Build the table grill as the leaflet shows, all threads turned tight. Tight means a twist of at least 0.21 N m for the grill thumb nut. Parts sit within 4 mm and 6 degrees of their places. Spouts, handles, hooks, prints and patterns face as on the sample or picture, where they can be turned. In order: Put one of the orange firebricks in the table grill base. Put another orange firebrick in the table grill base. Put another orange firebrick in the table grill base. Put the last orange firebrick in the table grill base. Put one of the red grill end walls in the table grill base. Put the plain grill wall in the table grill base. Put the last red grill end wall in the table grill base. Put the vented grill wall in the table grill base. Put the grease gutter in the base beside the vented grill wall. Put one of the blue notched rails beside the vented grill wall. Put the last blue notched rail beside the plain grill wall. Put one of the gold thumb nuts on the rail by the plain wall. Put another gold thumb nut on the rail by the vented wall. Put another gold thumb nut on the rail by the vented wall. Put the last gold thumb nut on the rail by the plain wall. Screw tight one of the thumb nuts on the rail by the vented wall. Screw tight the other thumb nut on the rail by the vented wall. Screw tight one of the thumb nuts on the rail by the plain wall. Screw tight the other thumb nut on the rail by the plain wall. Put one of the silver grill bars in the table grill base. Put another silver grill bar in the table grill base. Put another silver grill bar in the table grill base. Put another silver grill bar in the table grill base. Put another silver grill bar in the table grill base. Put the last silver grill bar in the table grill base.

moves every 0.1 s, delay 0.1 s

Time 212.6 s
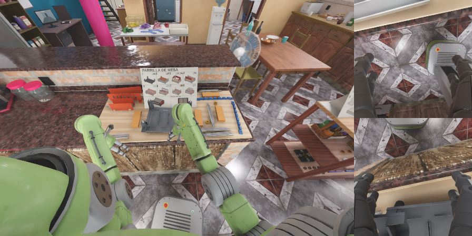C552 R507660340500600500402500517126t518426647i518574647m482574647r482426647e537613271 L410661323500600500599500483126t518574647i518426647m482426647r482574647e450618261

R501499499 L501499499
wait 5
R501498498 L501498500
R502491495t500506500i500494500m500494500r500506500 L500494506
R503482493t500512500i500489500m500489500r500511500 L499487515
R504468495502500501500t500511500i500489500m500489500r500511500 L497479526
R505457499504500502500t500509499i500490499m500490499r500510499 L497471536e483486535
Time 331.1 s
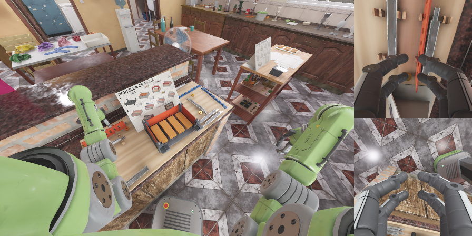C552 R632636314500600500451500413016t518484647i518516647m482516647r482484647e579599263 L387652358501600500431501573015t518516646i518484647m482484646r482516646e427608295

L489506497
L497502499
hold
hold
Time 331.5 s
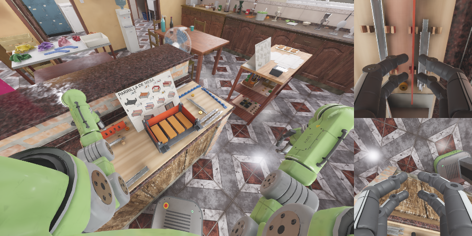C552 R632636314500600500451500413016t518484647i518516647m482516647r482484647e580599263 L380655357500600500436500576015t518516646i518484647m482484646r482516646e424610296

hold
hold
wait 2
L502499499
hold
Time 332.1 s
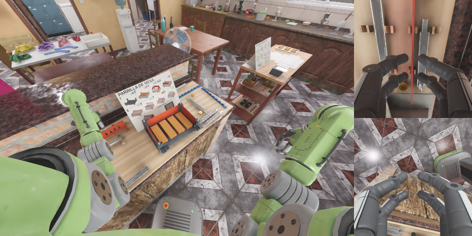C552 R632636314500600500451500413016t518484647i518516647m482516647r482484647e579599263 L380655357500600500435500576015t518516646i518484647m482484646r482516646e424610296

hold
hold
L501506499
L501512499499500500500
L501517499
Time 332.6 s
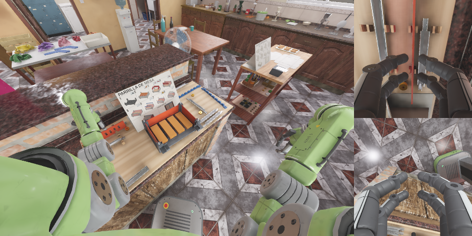C552 R632636314500600500451500413016t518484647i518516647m482516647r482484647e579599263 L380655357500600500435499576015t518516646i518484647m482484646r482516646e424610296

L501517499
L501516499
L500513499
L500507499
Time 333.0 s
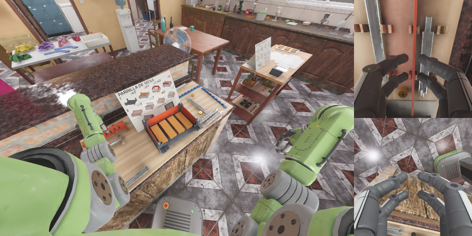C552 R632636314500600500451500413016t518484647i518516647m482516647r482484647e579599263 L381664357500600499435501576015t518516646i518484647m482484646r482516646e425614295

hold
hold
Lt500498500i500503500m500502500r500498500
Lt500495500i500505500m500504500r500496500
Li500505500r500496500
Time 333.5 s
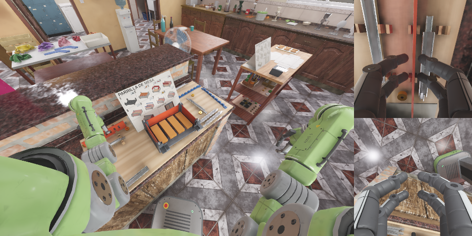C552 R632636314500600500451500413016t518484647i518516647m482516647r482484647e579599263 L381666357500600499435500576014t518515646i518485647m482485646r482516646e425615295

Lt500495500i500505500m500504500r500496500
Lt500495500i500505500m500504500r500496500
Lt500495500i500505500m500504500r500496500
Lt500499500i500501500m500504500r500495500
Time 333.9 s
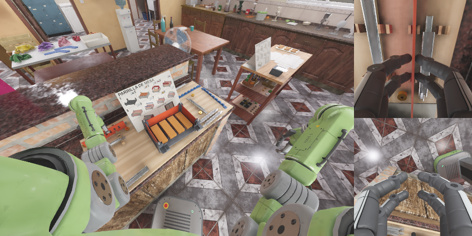C552 R632636314500600500451500413016t518484647i518516647m482516647r482484647e579599263 L381666357500600499435500576002t518509647i518491647m482489646r482511646e425615295

Lt500501499m500505500r500495500
L500500499t500494497i500509496m500506497r500494497
Lt500483492i500524488m500520489r500480489
Lt500475486i500535477m500532478r500467478
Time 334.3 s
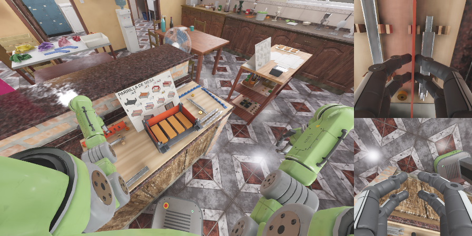C552 R632636314500600500451500413016t518484647i518516647m482516647r482484647e579599263 L381665357500600500435500576001t518509646i518491647m482492647r482508647e425615295

Lt500473484i500538473m500536475r500464475
hold
Lm500535476
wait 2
L500491498
L500483498
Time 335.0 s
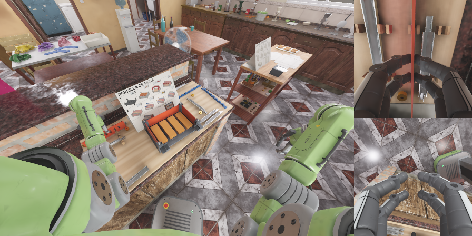C552 R632636314500600500451500413016t518484647i518516647m482516647r482484647e579599263 L381666357500600499435500576000t518506646i518493646m482493646r482506646e425615295

L500476499
L502470498
L505461496501500500500
L509454492
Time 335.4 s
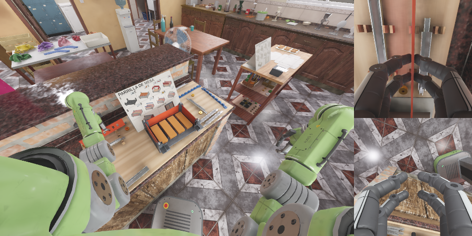C552 R632636314500600500451500413016t518484647i518516647m482516647r482484647e580599262 L381658357500600500435500576000t518506646i518493646m482493646r482506646e425611295

L517454485503500502500
L525457479505500503500
L533467474506500504500
L539476474507500504500
